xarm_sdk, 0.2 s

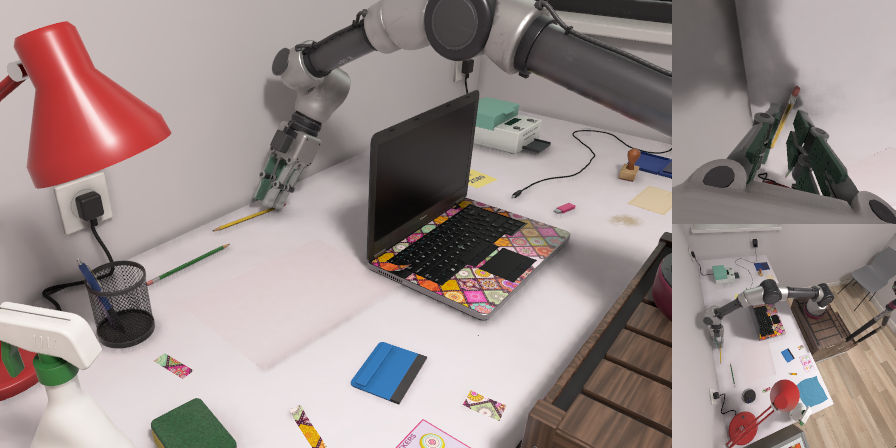R 1048 -26 787, 17 48 -86, -98 14 -12, 20. Camera 250 705 1315, 57 -67 -48, -76 -65 1
arm.set_servo_cartesian([1047.9, -26.2, 787.1, -172.0, 30.0, -94.0])
arm.set_gripper_position(152)

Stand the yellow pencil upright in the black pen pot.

arm.set_servo_cartesian([1047.4, -26.5, 782.2, -171.9, 30.0, -94.0])
